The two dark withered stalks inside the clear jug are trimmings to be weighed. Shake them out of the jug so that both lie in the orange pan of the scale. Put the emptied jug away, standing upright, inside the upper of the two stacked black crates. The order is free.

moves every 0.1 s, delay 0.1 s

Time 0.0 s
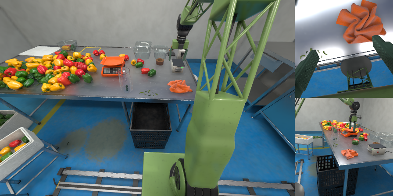C547 R557594448500600500600500496104e551482344

hold
B500501499
B500505498
B500510496
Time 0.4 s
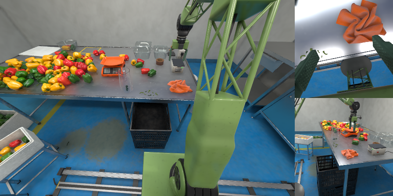C547 R557594448500600500600500496104e551482344

B500515494
B500520492
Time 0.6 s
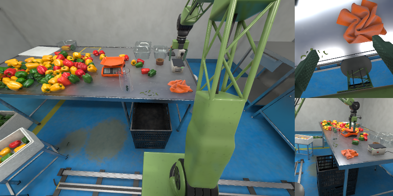C547 R557594448500600500600500496104e551482344

B500525490
B500530488
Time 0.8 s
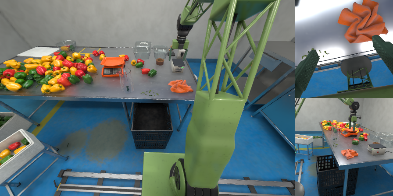C547 R557594448500600500600500496104e551482344

B500535486
B499539485
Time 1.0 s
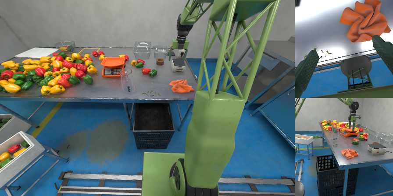C547 R557594448500600500600500496104e551482344

B498543483
B498547481
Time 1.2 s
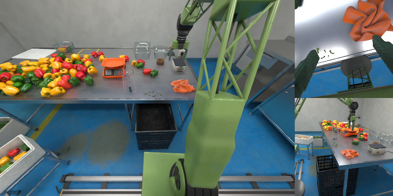C547 R557595448500600500600500496104e551482344

B498552480
B496555479
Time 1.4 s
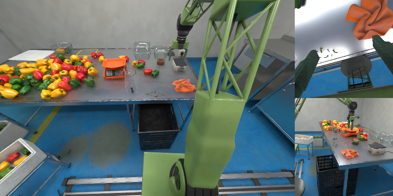C547 R557594448500600500600500496104e551482344

B494558477
B494561475
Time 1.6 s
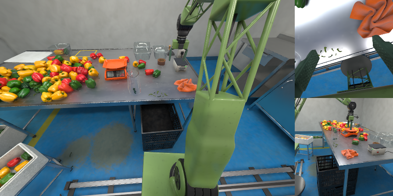C547 R557595448500600500600500496104e551482344

B493565474
B490567474
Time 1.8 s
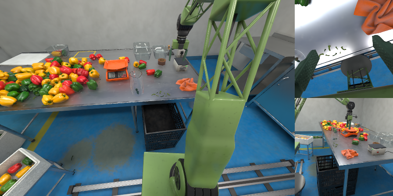C547 R557594448500600500600500496104e551482344

B488569473
B487570473
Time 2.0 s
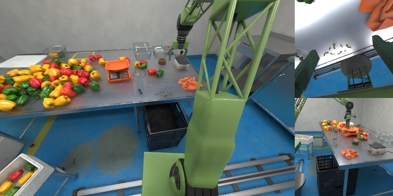C547 R557594448500600500600500496104e551482344

B486571472
B484572472
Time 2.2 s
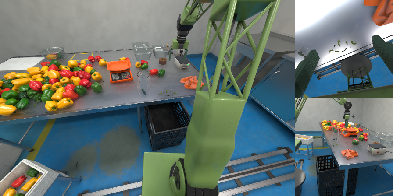C547 R557595448500600500600500496104e551482344

B482573471
B480573471
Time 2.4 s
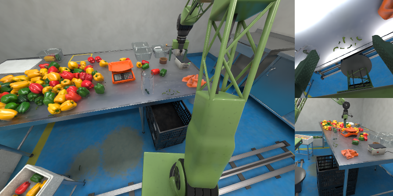C547 R557595448500600500600500496104e551482344

B479572471
B478571471
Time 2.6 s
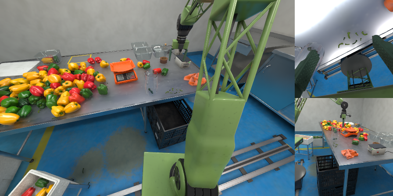C547 R557594448500600500600500496104e551482344

B476569472
B475567473
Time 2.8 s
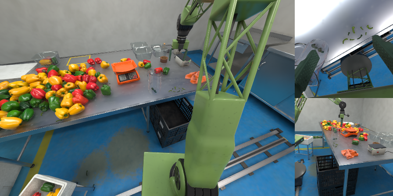C547 R557594448500600500600500496104e551482344

B475565473
B474563473
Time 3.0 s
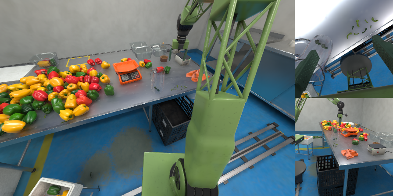C546 R557594448500600500600500496104e551482344

B473561474
B474558476
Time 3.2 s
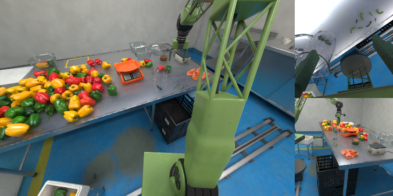C547 R557594448500600500600500496104e551482344

B474554477
B474549478
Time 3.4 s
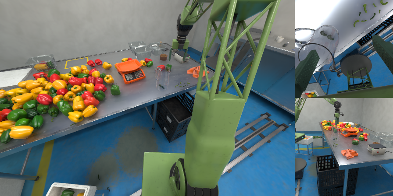C546 R557594448500600500600500496104e551482344

B475546479
B477543481
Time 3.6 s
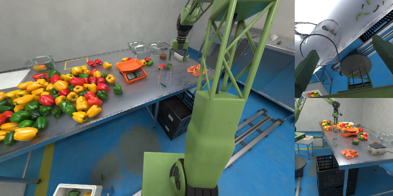C546 R557594448500600500600500496104e551482344

B478539483
B479534484
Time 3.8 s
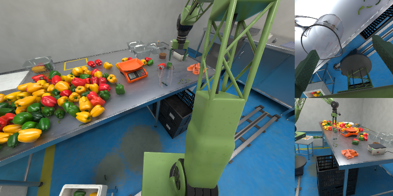C547 R557594448500600500600500496104e551482344

B482530486
B484527488
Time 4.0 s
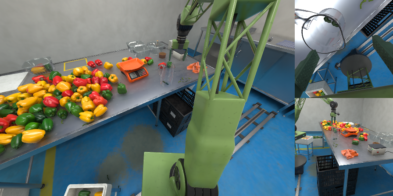C546 R557594448500600500600500496104e551482344

B486522490
B488518491
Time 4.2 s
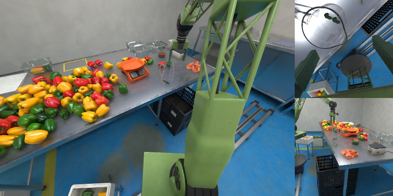C547 R557595448500600500600500496104e551482344

B491514493
B494510495
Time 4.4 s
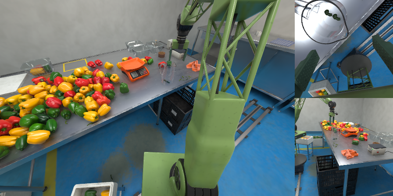C547 R557594448500600500600500496104e551482344

B496505498
hold
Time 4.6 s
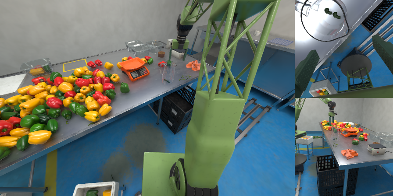C547 R557594448500600500600500496104e551482344

hold
hold
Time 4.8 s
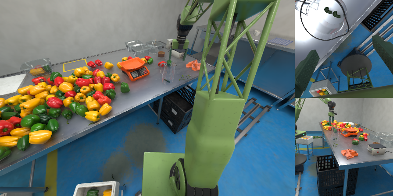C546 R557594448500600500600500496104e551482344

hold
hold
